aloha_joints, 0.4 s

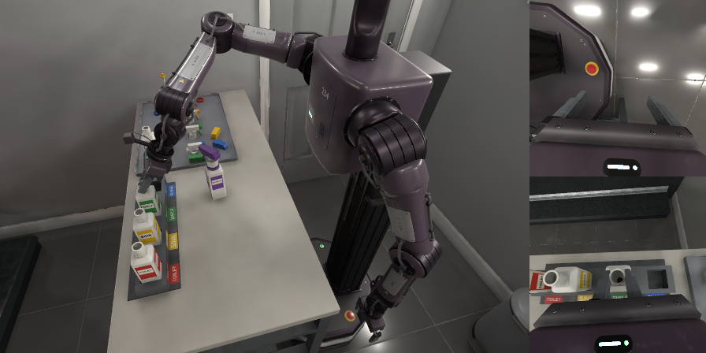R joints 104 21 -116 88 -53 -17 -29, 638 -60 1005, 57 5 -82, 10 -100 0, 25. L joints -22 21 -58 35 8 -6 59, -58 281 445, -1 0 -100, 0 100 0, 110. Torso joints 780. Base. Camera 402 613 1625, -14 -71 -69, -98 20 0
[-0.389, 0.362, -1.006, 0.604, 0.135, -0.100, 1.026, 1.00, 1.814, 0.362, -2.025, 1.545, -0.923, -0.302, -0.502, 0.23, 0.780, 0.000, 0.000, 0.000]

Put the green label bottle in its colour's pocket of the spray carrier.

[-0.389, 0.362, -1.006, 0.604, 0.135, -0.100, 1.026, 1.00, 1.815, 0.361, -2.025, 1.544, -0.925, -0.301, -0.501, 0.36, 0.780, 0.000, 0.000, 0.000]
